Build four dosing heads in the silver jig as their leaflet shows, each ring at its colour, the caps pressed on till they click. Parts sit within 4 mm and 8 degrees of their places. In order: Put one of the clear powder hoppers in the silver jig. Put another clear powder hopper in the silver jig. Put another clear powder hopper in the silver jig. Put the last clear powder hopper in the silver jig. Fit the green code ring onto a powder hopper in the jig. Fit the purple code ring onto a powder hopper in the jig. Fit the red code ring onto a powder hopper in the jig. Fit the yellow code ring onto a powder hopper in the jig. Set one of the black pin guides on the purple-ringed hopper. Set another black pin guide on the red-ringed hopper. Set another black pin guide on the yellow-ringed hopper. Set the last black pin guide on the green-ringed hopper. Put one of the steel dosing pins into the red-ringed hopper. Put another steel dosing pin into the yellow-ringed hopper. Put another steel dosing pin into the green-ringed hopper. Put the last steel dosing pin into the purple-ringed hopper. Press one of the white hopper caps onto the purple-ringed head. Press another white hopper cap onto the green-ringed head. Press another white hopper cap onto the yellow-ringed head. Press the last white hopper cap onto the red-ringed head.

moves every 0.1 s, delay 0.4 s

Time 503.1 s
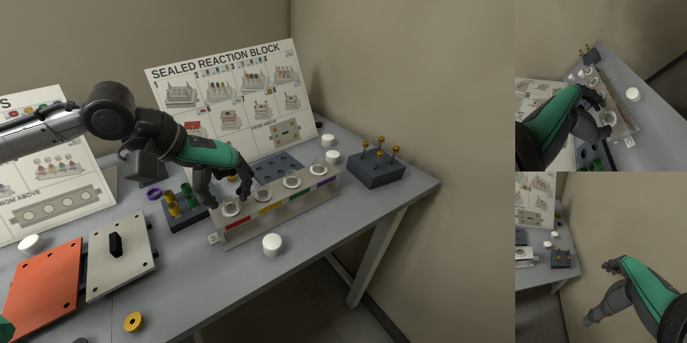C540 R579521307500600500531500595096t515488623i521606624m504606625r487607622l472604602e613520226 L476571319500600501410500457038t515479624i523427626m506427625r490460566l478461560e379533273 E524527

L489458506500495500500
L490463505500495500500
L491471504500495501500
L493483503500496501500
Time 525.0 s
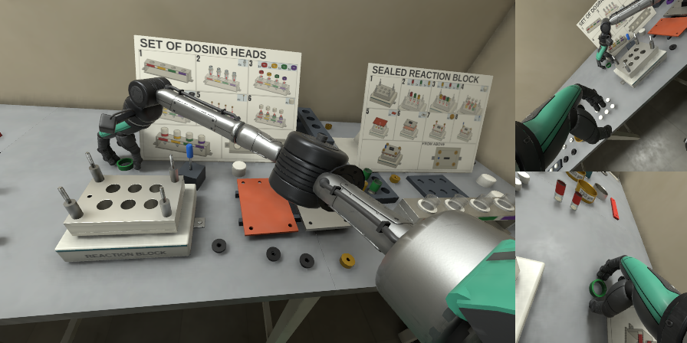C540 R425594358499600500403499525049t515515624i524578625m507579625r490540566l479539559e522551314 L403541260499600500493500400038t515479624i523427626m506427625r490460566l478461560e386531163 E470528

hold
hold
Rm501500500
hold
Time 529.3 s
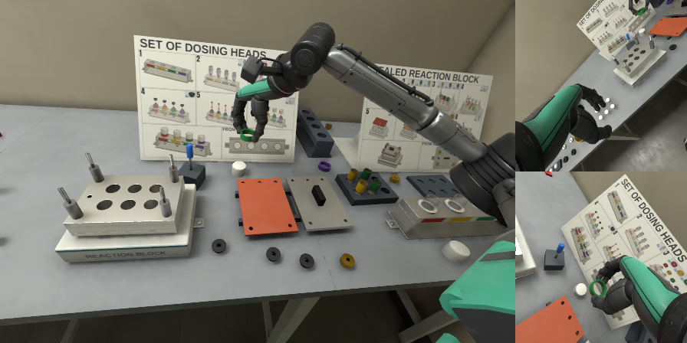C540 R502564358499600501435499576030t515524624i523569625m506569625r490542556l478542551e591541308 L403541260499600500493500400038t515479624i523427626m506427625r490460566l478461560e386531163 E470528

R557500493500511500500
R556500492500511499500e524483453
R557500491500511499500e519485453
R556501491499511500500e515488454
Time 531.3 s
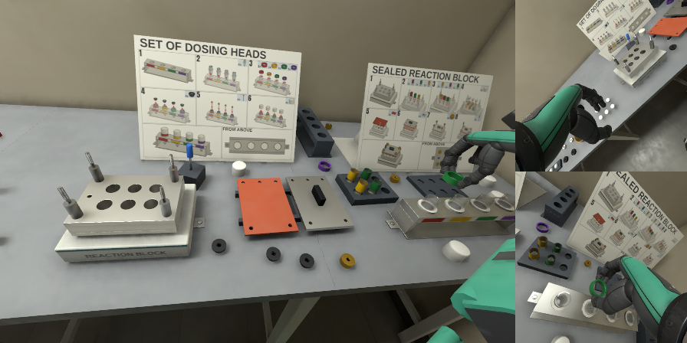C540 R615566338500600500507500600030t515524624i523569625m506569625r490542556l478542551e619522231 L403541260499600500493500400038t515479624i523427626m506427625r490460566l478461560e386531163 E470528

R512507496499505500500
R505504498
R501500499500501499500
R500499500
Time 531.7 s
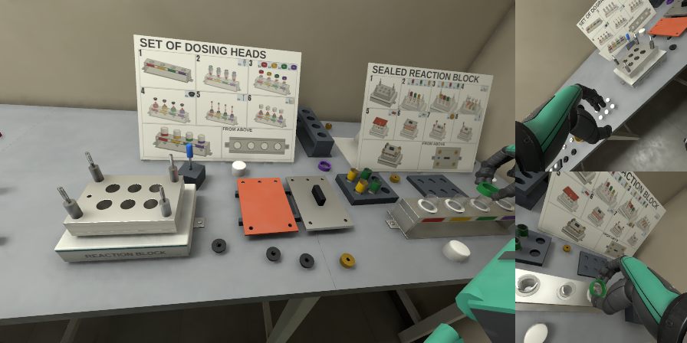C540 R632568334500600500522500597030t515524624i523569625m506569625r490542556l478542551e618523226 L403541260499600500493500400038t515479624i523427626m506427625r490460566l478461560e386531163 E470528

hold
hold
hold
R500500501
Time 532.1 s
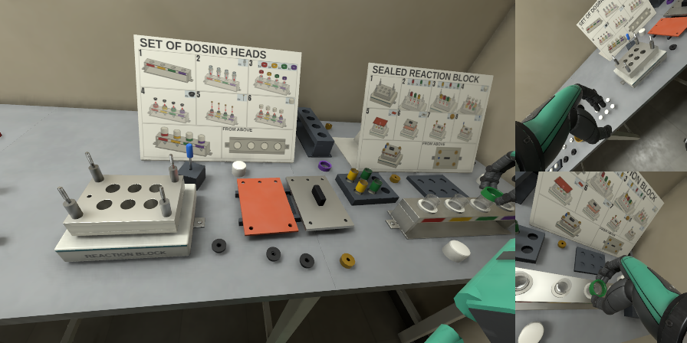C540 R634570333500600500526500597030t515524624i523569625m506569625r490542556l478542551e618522226 L403541260499600500493500400038t515479624i523427626m506427625r490460566l478461560e386531163 E470528

R500501501
R501502501
R501503501
R500503501
R500503500
R500503499
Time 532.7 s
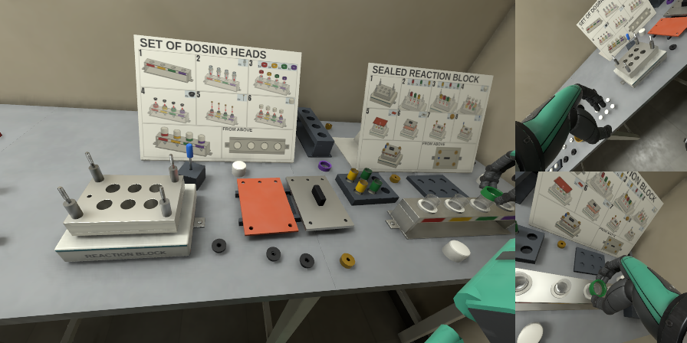C540 R634570333501600500526500597030t515524624i523569625m506569625r490542556l478542551e618522226 L403541260499600500493500400038t515479624i523427626m506427625r490460566l478461560e386531163 E470528

R500502499
R500503500
R500504500
R500505500
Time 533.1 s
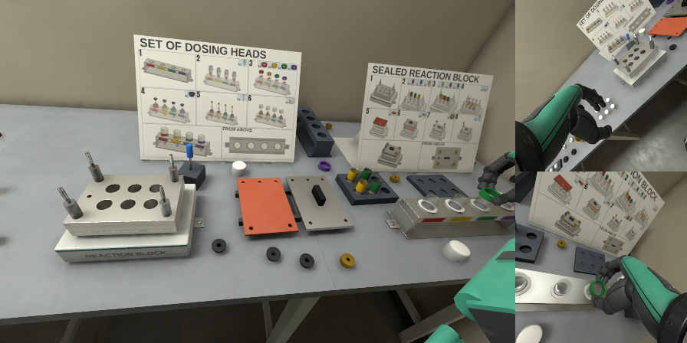C540 R634571334501600500526500597030t515524624i523569625m506569625r490542556l478542551e618523226 L403541260499600500493500400038t515479624i523427626m506427625r490460566l478461560e386531163 E470528

R500506500
R500506500
R500506500
R500506500
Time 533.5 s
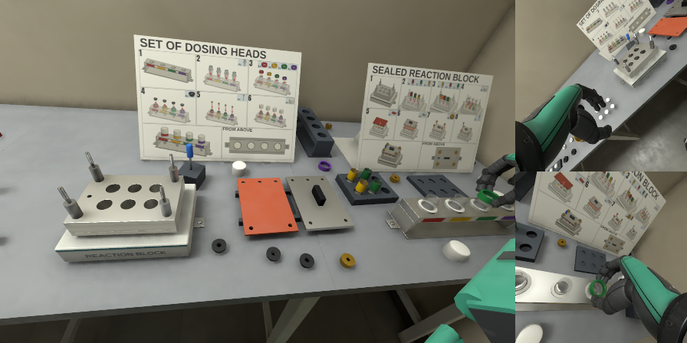C540 R635572333501600500526500597030t515524624i523569625m506569625r490542556l478542551e618523226 L403541260499600500493500400038t515479624i523427626m506427625r490460566l478461560e386531163 E470528

R500506500
R500504500
R500503500
R500503500
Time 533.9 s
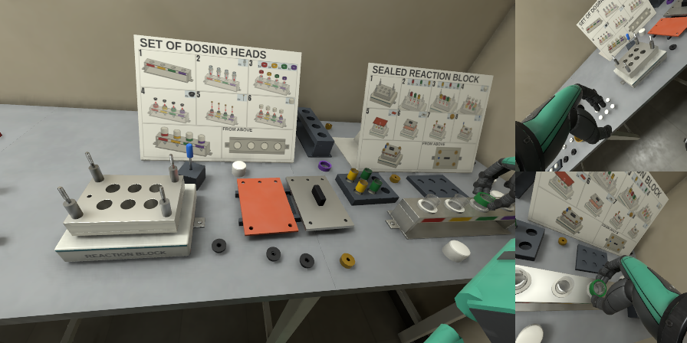C540 R635575333501600500526500597030t515524624i523569625m506569625r490542556l478542551e618523226 L403541260499600500493500400038t515479624i523427626m506427625r490460566l478461560e386531163 E470528

R500503500
R500502500
R500503500
R500504500
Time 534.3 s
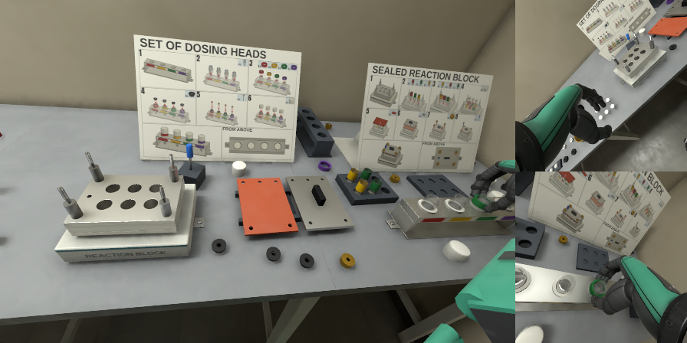C540 R635577334500600500526500597030t515524624i523569625m506569625r490542556l478542551e618523226 L403541260499600500493500400038t515479624i523427626m506427625r490460566l478461560e386531163 E470528

R500500500
hold
hold
hold
hold
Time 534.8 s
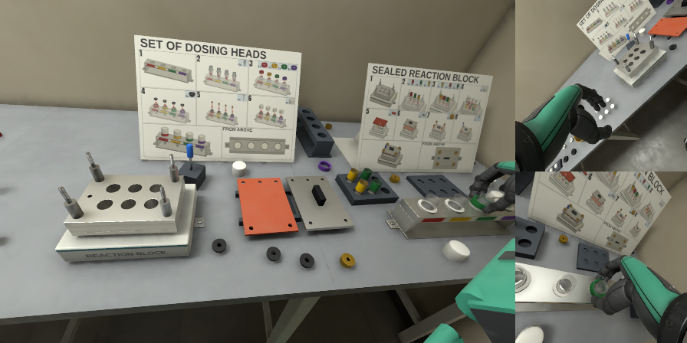C540 R635577334501600500526499597030t515524624i523569625m506569625r490542556l478542551e619524227 L403541260499600500493500400038t515479624i523427626m506427625r490460566l478461560e386531164 E470528

hold
E497500
E478503
E449508
E420513
E408515
E419513
E447508
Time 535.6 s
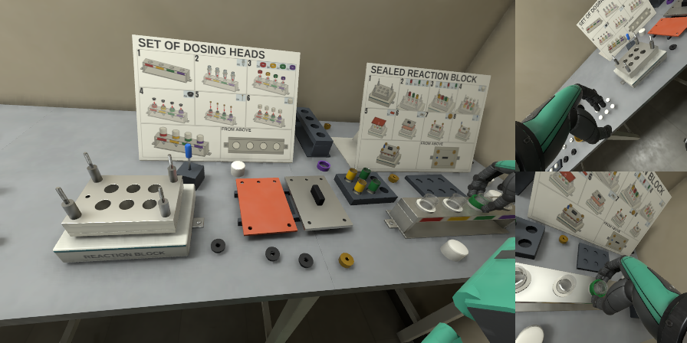C540 R633577336501600500524500597030t514524624i523569625m506569625r490542556l478542551e619523228 L402541259499600500495500400038t515479624i523427626m506427625r490460566l478461560e387531162 E469528

hold
hold
hold
hold
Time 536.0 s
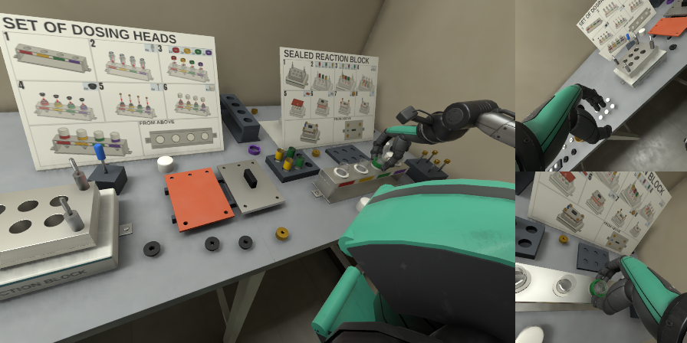C540 R590577374501600500492500600030t514524624i523569625m506569625r490542556l478542551e611524267 L396541227499600500527500404038t515479624i523427626m506427625r490460566l478461560e413531130 E450531

hold
hold
Rt500508499i499495499m500496499
Rt500502500i500499500m500499500
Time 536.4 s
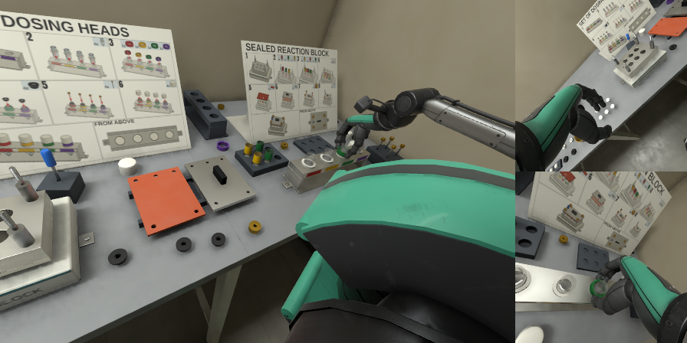C540 R576577382500600500483500598030t514524624i523569625m506569625r490542556l478542551e607524278 L397541217499600500536500407038t515479624i523427626m506427625r490460566l478461560e423531122 E445532

Rt500499500i500501500m500501500
Rt500499500i500502500m500502500
Rt500498500i500502500m500502500
Rt500498500i500503500m500502500
Rt500495500i500506500m500506500r500499502l500499501
Rt501495500r500497503l501498505
Rr500499506l500499503
Rr500499504l501498505
Rr500500503l501499504
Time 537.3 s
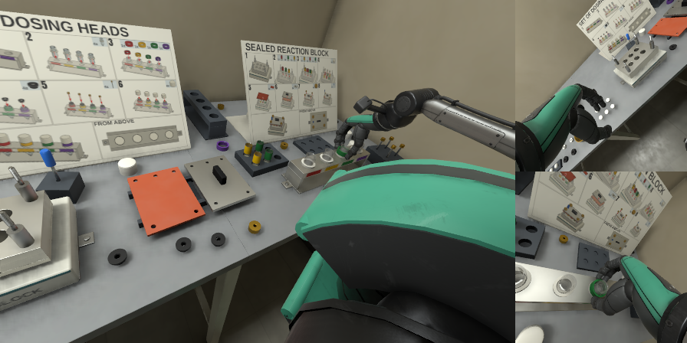C540 R576578382500600500483500598036t514521624i523573625m506572625r490542556l478542551e607524278 L397541217499600500536500407038t515479624i523427626m506427625r490460566l478461560e423531122 E445532

Rr500500502
R500498500r500500502l500500502
R500494500r500500502
R500489500r500500502l500500501
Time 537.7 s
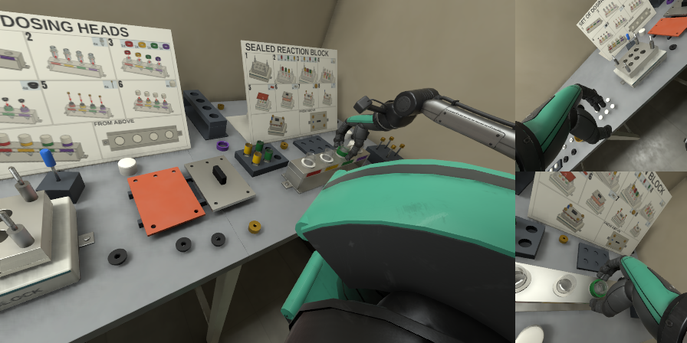C540 R576578382500600500483500598045t515517624i523577625m506577625r490540562l478540556e607524278 L397541217499600500536500407038t515479624i523427626m506427625r490460566l478461560e423531122 E445532

R500482499r500500502
R497479500t500498500i500502500m500502500
R487479501500498500500
R473482502500497501500
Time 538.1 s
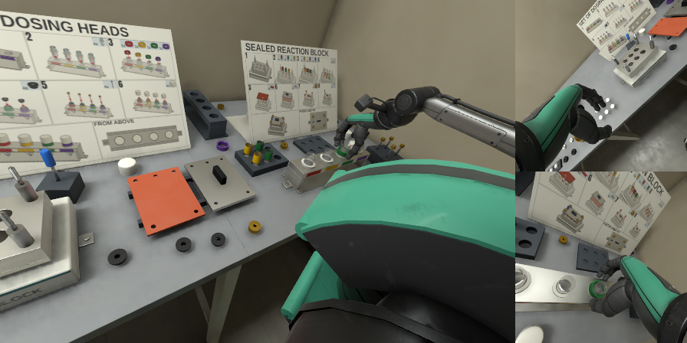C540 R576576382501600500483500598045t515516624i523577625m506577625r490540564l478539559e607524278 L397541217499600500536500407038t515479624i523427626m506427625r490460566l478461560e423531122 E445532

R459486503500496500500
R451490503500497500500
R446495503500501500500
R446498503500505500500e490493529
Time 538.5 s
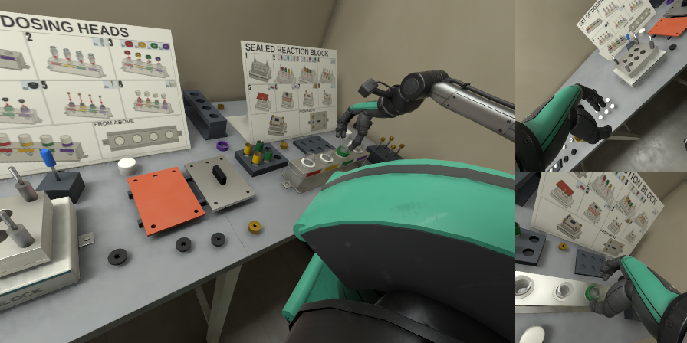C540 R573568382500600500481500598049t515515624i523579625m506579625r490540566l478539559e606522278 L397541217499600500536500407038t515479624i523427626m506427625r490460566l478461560e423531123 E445532

R445501503500509500500e488495534
R446503503500511501500
R446505503500512501500
R446508503500513500500
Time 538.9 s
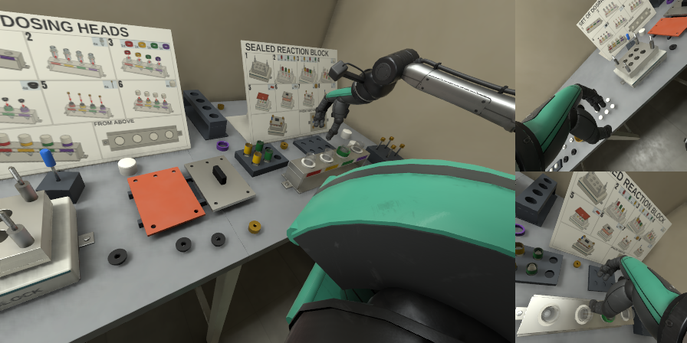C540 R553565383501600500480500598049t515515624i523579625m506579625r490540566l478539559e604518286 L397541217499600500536500407038t515479624i523427626m506427625r490460566l478461560e423531122 E445532

R446510503500514500500
R447512503500515500500
R448514503500516500500
R449517504500517500500
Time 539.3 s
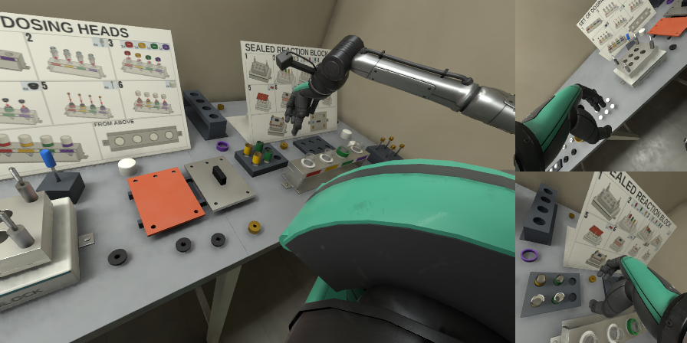C540 R531567384500600500495500600049t515515624i523579625m506579625r490540566l479539559e598517300 L397542217499600500536500407038t515479624i523427626m506427625r490460566l478461560e423531122 E445532

R451521504500518500500
R455523504500518500500
R461523504500518500500
R470520504500518500500
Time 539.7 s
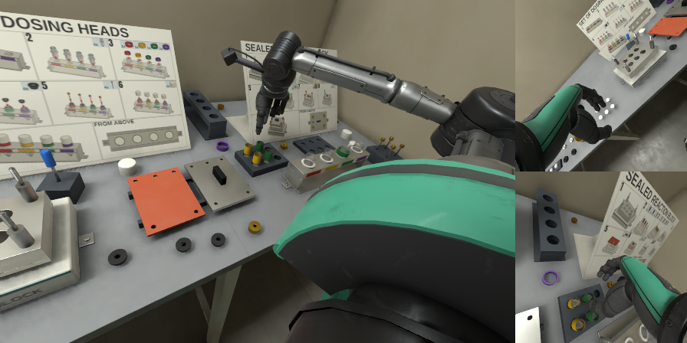C540 R510572385500600500516500599049t515515624i523579625m506579625r490540566l479539559e585523320 L397541217499600500536500407038t515479624i523427626m506427625r490460566l478461560e423531122 E445532

R480515503501515500500
R488510502501511500500
R495505500
R498502500500502500500
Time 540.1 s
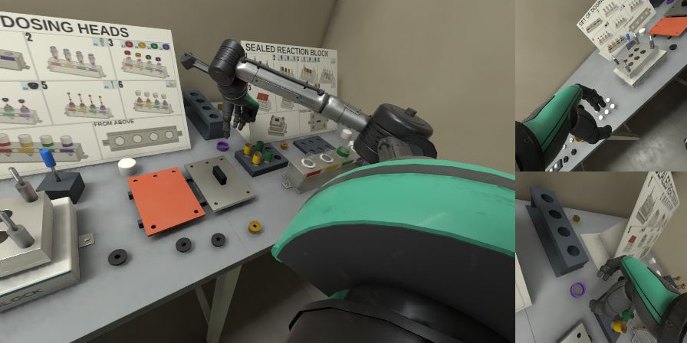C540 R493581387500600499541501591049t515515624i523579625m506579625r490540566l479539559e565539334 L397541217499600500536500407038t515479624i523427626m506427625r490460566l478461560e423531122 E445532

hold
hold
hold
R501500500
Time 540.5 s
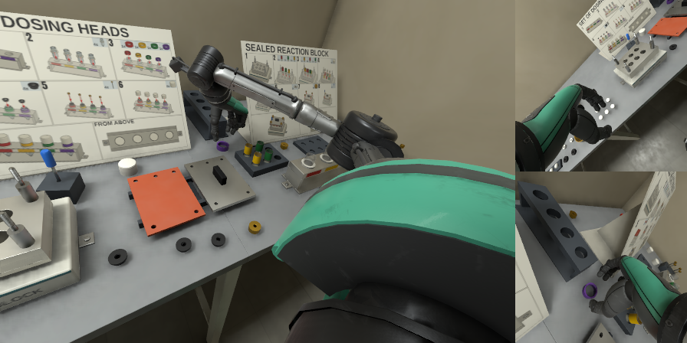C540 R489584388500600500552500585049t515515624i523579625m506579625r490540566l479539559e555546337 L397541217499600500536500407038t515479624i523427626m506427625r490460566l478461560e423531122 E445532

R502501500
R502503501
R501505501
R501506501
R500506500
R500505500
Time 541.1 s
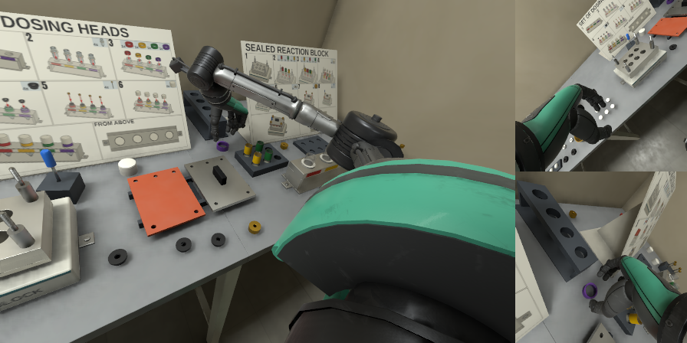C540 R489585388500600500553500585049t515515624i523579625m506579625r490540566l479539559e555546337 L397542217499600500536500407038t515479624i523427626m506427625r490460566l478461560e423531122 E445532

R500505500
R500506500
R500506500
R500506499
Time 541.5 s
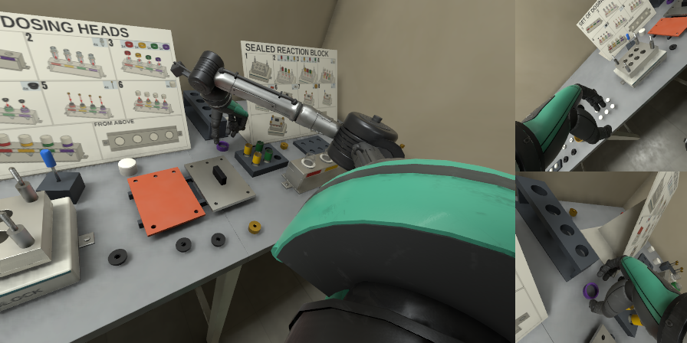C540 R489587388500600500553500585049t515515624i523579625m506579625r490540566l479539559e556546337 L397542217499600500536500407038t515479624i523427626m506427625r490460566l478461560e423531122 E445532

R500506500
R500506500
R500506500
R500506500
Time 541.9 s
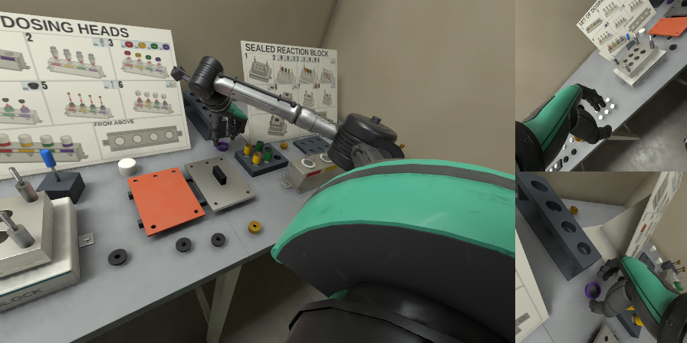C540 R489589388500600500553500585049t515515624i523579625m506579625r490540566l479539559e556547337 L397542217499600500536500407038t515479624i523427626m506427625r490460566l478461560e423531122 E445532

R500505500
R500504500e501497500
R501503500
R501502500
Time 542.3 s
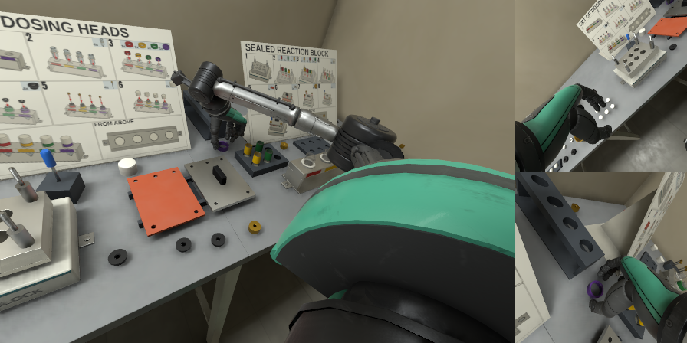C540 R489592388500600500552500585049t515515624i523579625m506579625r490540566l479539559e556548337 L397542217499600500536500407038t515479624i523427626m506427625r490460566l478461560e423531122 E445532

R501503499
R500502500
R500503500
hold
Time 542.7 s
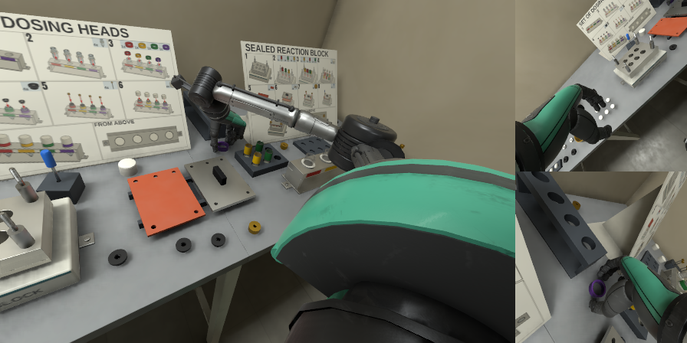C540 R489594388500600500552500585049t515515624i523579625m506579625r490540566l479539559e556547337 L397542217499600500536500407038t515479624i523427626m506427625r490460566l478461560e423532122 E445532

R500500500m501500500
hold
Ri501500500
hold
hold
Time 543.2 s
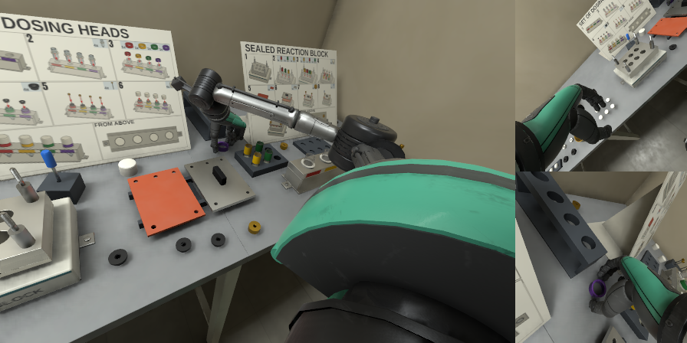C540 R489594388500600500553500585049t515515624i523579625m506579625r490540566l479539559e556547337 L397542217499600500536500407038t515479624i523427626m506427625r490460566l478461560e423532123 E445532

hold
Rm499500500
R500499500t500503500i500497500m499498500
Rt500509500i499491500m500492500
Rt500512500i499488500m500488500
Rt500511500i500490500m500489500
Rt500502500i500499500m500499500
Rt501507498i499499499m500500499r500500498l500500498
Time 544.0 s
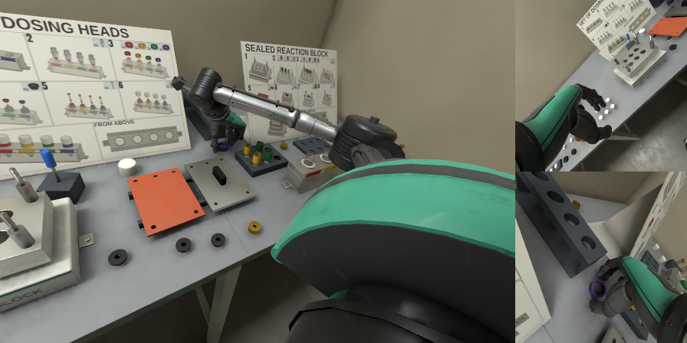C540 R489594388500600500553500585048t515515624i524578625m506578625r490540566l479539559e556547337 L397542217499600500536500407038t515479624i523427626m506427625r490460566l478461560e423532122 E445532

Rt501512497i499496499m500497498r500500497l501500497
Rr500500497
Rt501511498i499492498m500493498r500500497l501501497
Rr500500497
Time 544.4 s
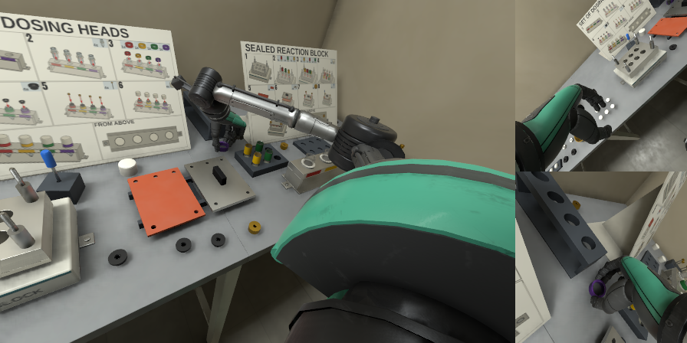C540 R489594388500600500552500585031t515523625i524569626m506569626r490540566l479539559e556547337 L397542217499600500536500407038t515479624i523427626m506427625r490460566l478461560e423532122 E445532

Ri499492498r500500497l500500498
Rr500500497l500500498
hold
Rt501513497i499494499r500501498l500501498
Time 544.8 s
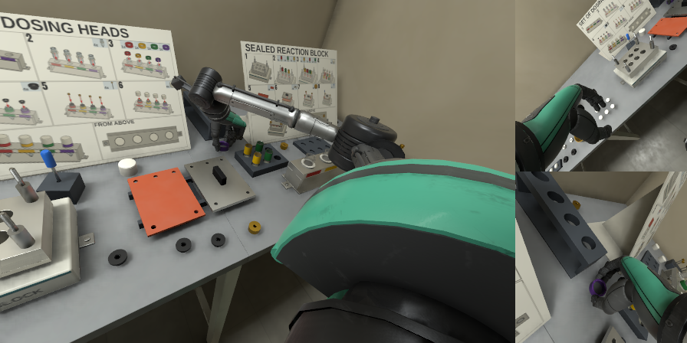C540 R489594388500600500552500585030t515525624i524570626m506570625r490540562l479540556e556547337 L397542217499600500536500407038t515479624i523427626m506427625r490460566l478461560e423532122 E445532

R500497500
R500492499
R500485499r500501498l500501499
R500479500
R506475501500497500500
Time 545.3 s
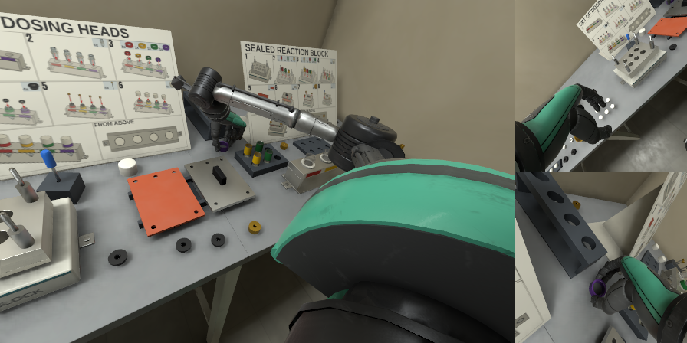C540 R489594388500600500552500585030t515524624i524569625m506569625r490540558l479540553e556547337 L397542217499600500536500407038t515479624i523427626m506427625r490460566l478461560e423532122 E445532

R516474501500493500500r499502499
R531474502500489500500
R542475503500485500500
R549476503500483500500
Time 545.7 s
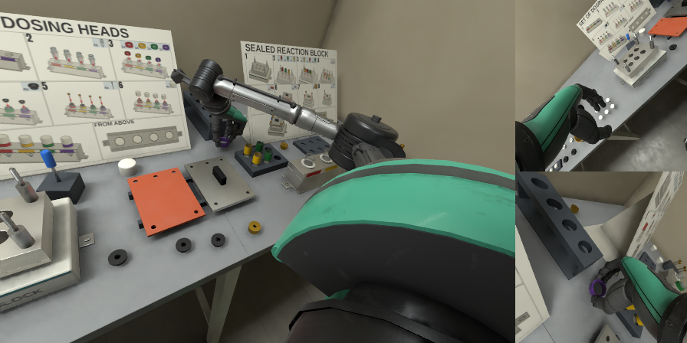C540 R489589388500600500553500585030t515524624i524569625m506569625r490541556l478542551e556546337 L397542217499600500536500407038t515479624i523427626m506427625r490460566l478461560e423532122 E445532

R551479502500483500500
R553482502500484500500e545460459
R554485502500485501500
R555489502500487501500
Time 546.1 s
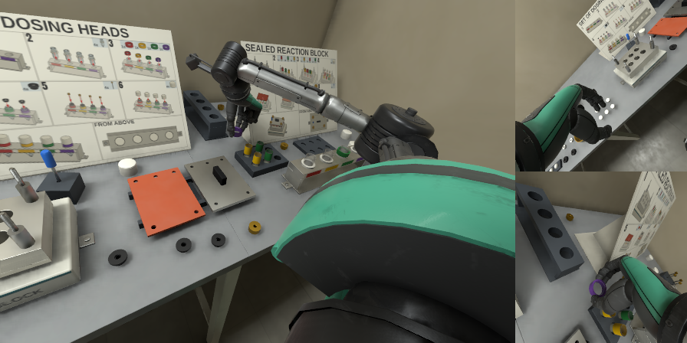C540 R499579389500600500540500592030t515524624i523569625m506569625r490543556l478542551e568537333 L397542217500600500536500407038t515479624i523427626m506427625r490460566l478461560e423532122 E445532

R555492501500488500500
R555494501500490500500
R556495501500493500500
R556496501500495500500
